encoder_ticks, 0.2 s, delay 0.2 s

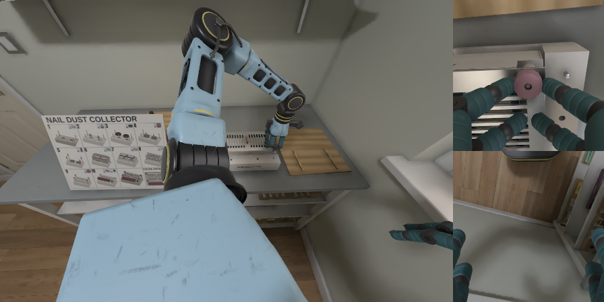R joints 108 22 -87 99 108 -97 -12, 411 -21 275, 0 0 -100, 0 100 0, 112, tips 19 -66 131, 19 66 131, -19 66 131, -19 -66 131. L joints -25 121 -3 103 114 -61 83, 398 451 102, -8 3 -100, -33 -95 0, 21, tips 19 18 131, 19 -19 131, -19 -9 128, -19 11 128. Torso joints 701. Base. Head 72 49. Camera 77 76 578, 20 63 -75, 95 -30 0
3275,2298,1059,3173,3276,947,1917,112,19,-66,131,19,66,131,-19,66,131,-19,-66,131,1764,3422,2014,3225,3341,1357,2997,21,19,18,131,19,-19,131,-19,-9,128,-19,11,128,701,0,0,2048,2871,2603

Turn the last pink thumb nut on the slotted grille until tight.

3275,2298,1059,3173,3276,947,1917,112,19,-66,131,19,66,131,-19,66,131,-19,-66,131,1764,3379,2045,3224,3262,1332,2619,6,19,13,129,19,-11,128,-19,-10,129,-19,12,129,700,0,0,2048,2870,2603
